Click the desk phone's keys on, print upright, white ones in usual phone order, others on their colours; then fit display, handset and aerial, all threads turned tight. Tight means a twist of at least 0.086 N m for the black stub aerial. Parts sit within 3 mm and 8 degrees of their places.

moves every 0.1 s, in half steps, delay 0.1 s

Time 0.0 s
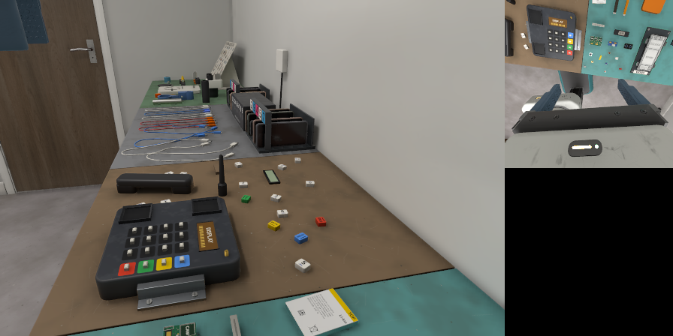C524 R454504312499600500542500409110e365421325

hold
B504500500
B514500500
B524500500
B529500500
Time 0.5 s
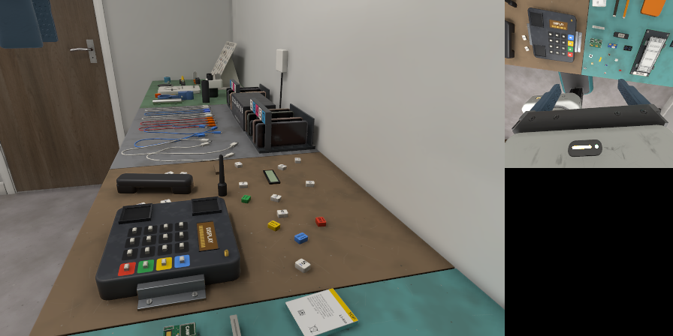C524 R457504313500600500542500409110e368421326

B525500500
B514500500
hold
hold
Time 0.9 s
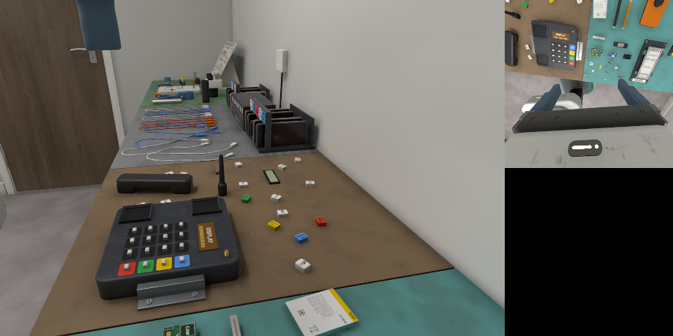C524 R465504317499600500542500409110e377421330

hold
hold
hold
R496500511500508500500
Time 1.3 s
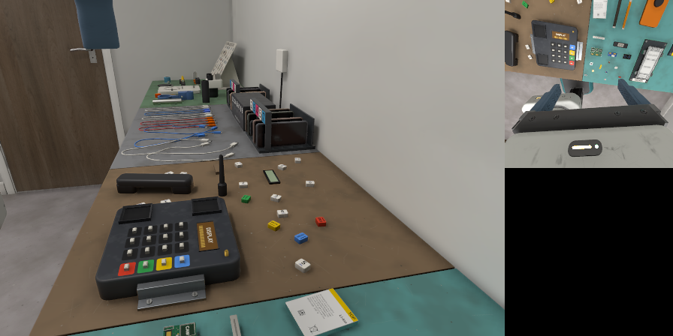C524 R465504317499600500542500409110e377421331

R492500527501518498500
R486500546501524498500
R479498565500528500500
R474498589500528500500
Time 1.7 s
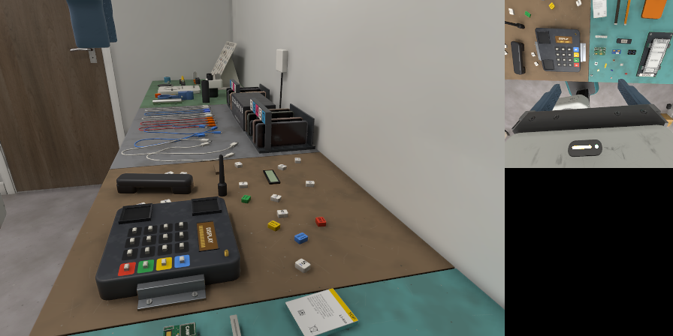C524 R462504326500600500526500404110e373421331

R471502604500528500500
R467520609502528501500
R469542604502530501500
R475572587502530501500
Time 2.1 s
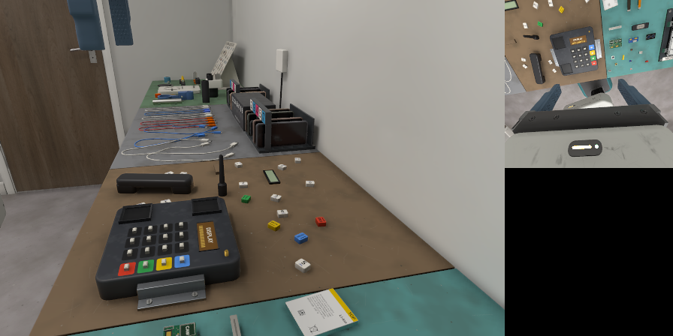C524 R456507346500600499508499400110e369421331

R480596567502528501500
R486612546502528501500
R491618531502528501500
R496614518503530499500
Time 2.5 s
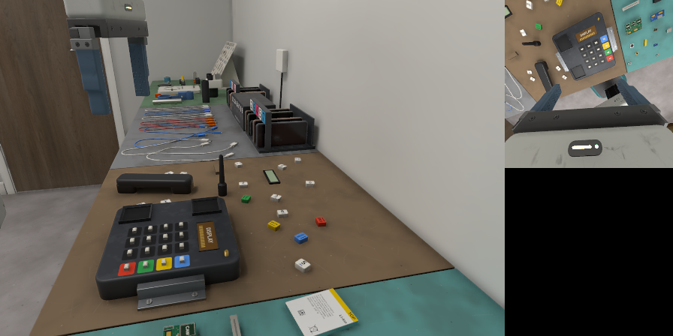C524 R452531360500600499484499401110e379421334

R498606512503530499500
R498588506500528500500
R499568502500526500500
R499544502501520498500
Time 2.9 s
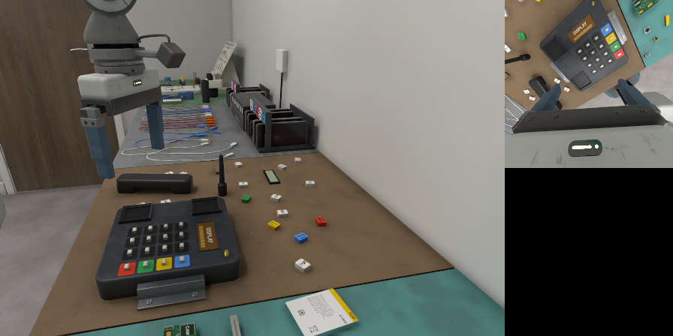C524 R452549361500600499465499406110e391423338

R498528499500512500500
R498512499500506500500
R500504500
hold
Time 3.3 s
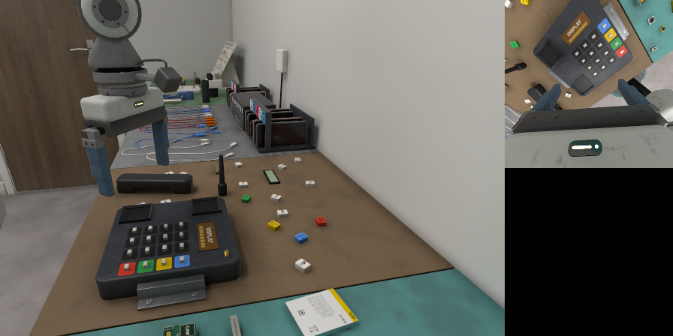C524 R452554361500600500457500410110e396424340

hold
R499488504
R496478511500500500460
R487478531502506501460
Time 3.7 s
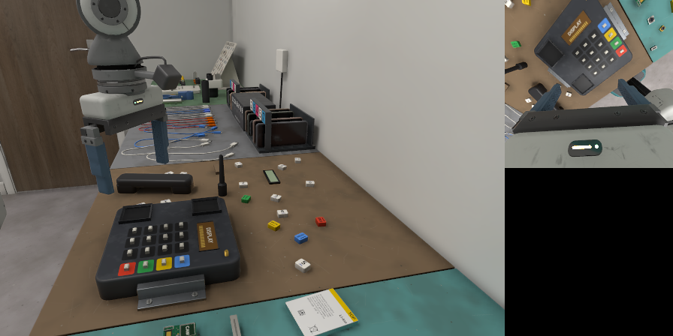C524 R451553362500600500457500410110e395424340

R478484554502514501460
R467494579500520500460
R459506596500524500460
R460538592500526500460
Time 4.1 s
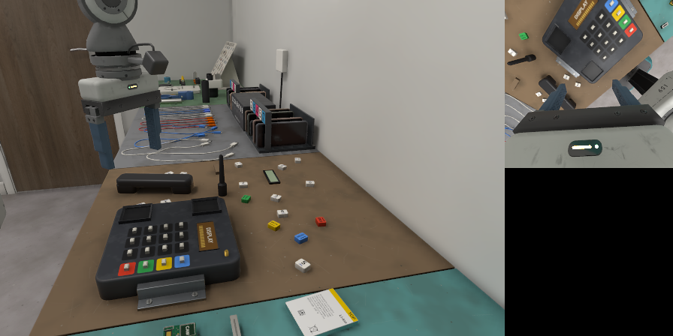C524 R446550375500600500447500415084e392423342

R470570576502526501460
R479590552502524501462
R487594529502524501500
R493584514502526501500
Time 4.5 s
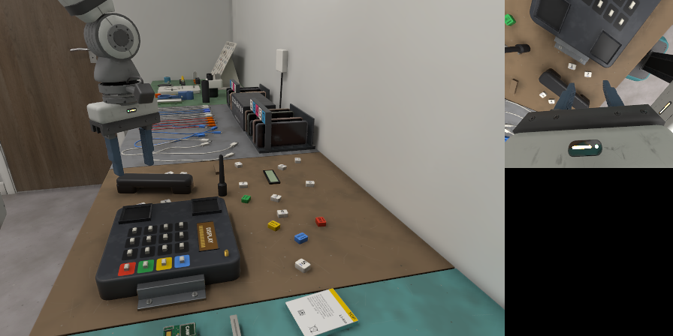C524 R440568390500600500431500428043e403430358

R498568506502524501500
R497546501500518500500
R498526499500510500500
R500512500
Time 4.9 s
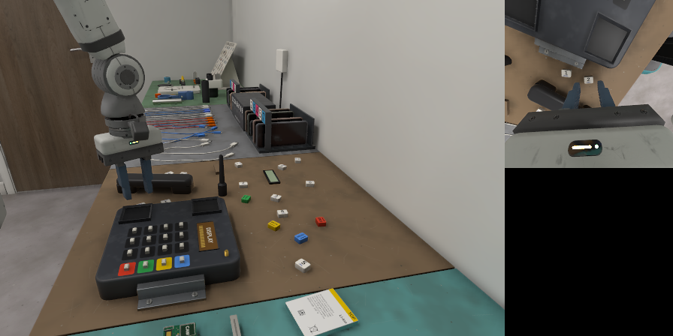C524 R439578391500600500422500438032e410434365

hold
hold
hold
R501512498500502500500
R503524497500504500500
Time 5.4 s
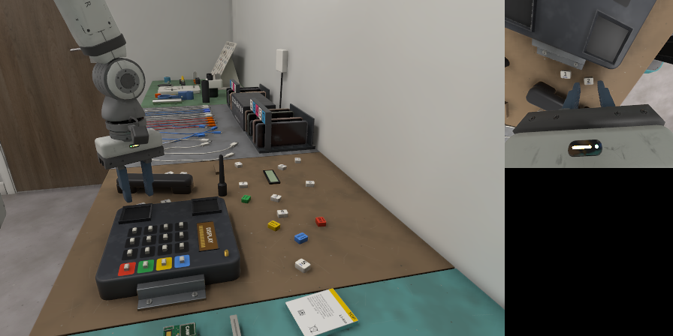C524 R439579391500600500421500438032e411435366

R503528499
R500522500
R498512499
hold
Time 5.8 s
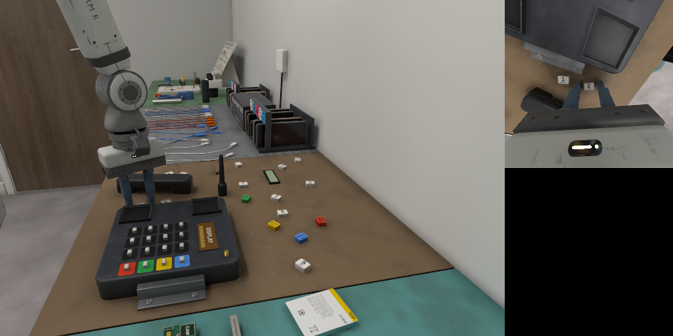C524 R439585390500600500420500440032e415439369

hold
R500498500500500500483
hold
R500500500
hold
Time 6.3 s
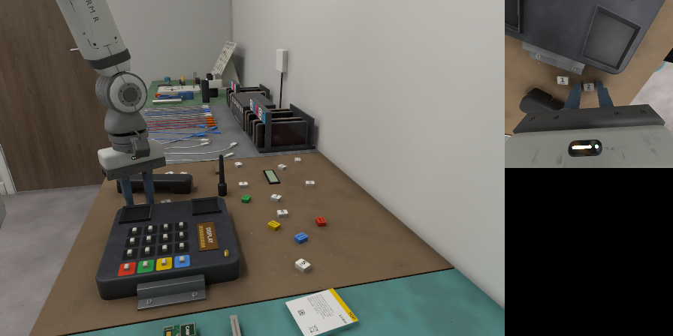C524 R439585390500600500420500440024e415439369

hold
hold
R500488500500500500494
R500472500500498500500
R501448498500482500500
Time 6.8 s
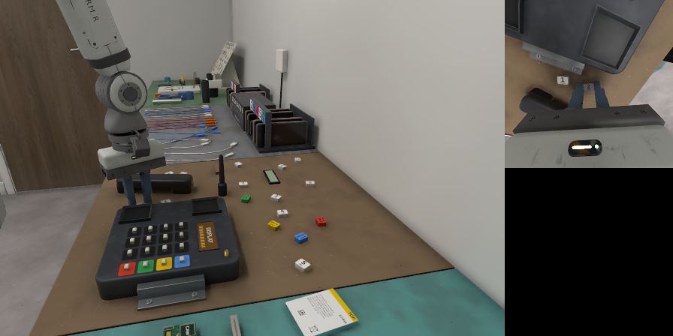C524 R440584391500600500420500440019e415438369

R505434491500466500500
R527442465500452500500
R551460436500444500500
R571480411500440500500
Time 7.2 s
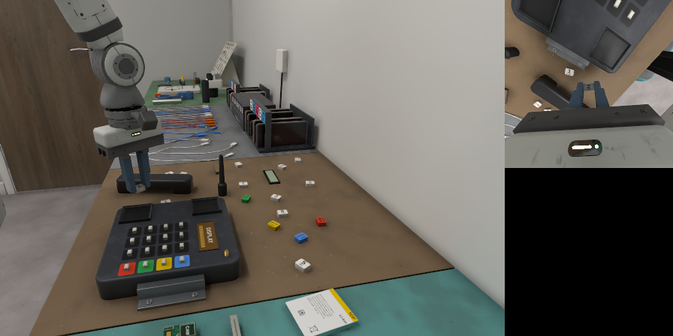C524 R442572387500600500436500423019e408432360

R577492400498440499500
R574500401498440499500
R569502408498440499500
R558504423499440497500
